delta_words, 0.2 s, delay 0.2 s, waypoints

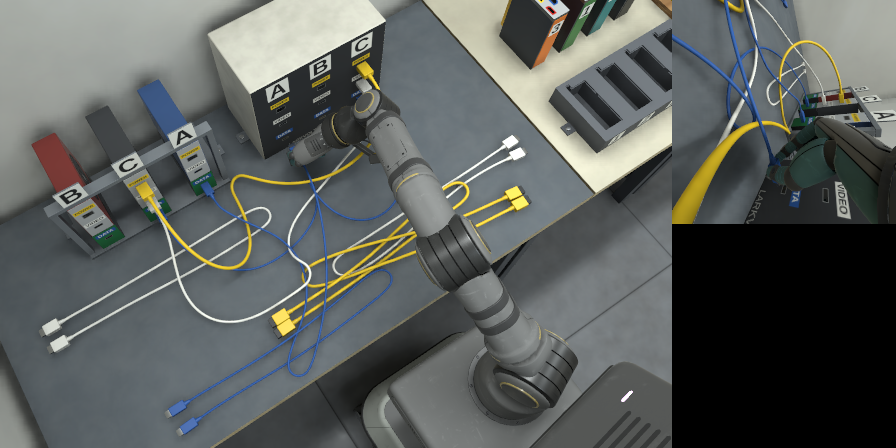R -75 1079 590, -31 87 39, -84 -6 -54, 4, tips 14 28 104, 13 50 106, 6 38 53. Base. Camera 1127, 0 92 38, 100 0 0

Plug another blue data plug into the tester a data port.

R left 2 down 1 away 3 ccw 1 close 4t500515495i502485494m500500500 B500500500
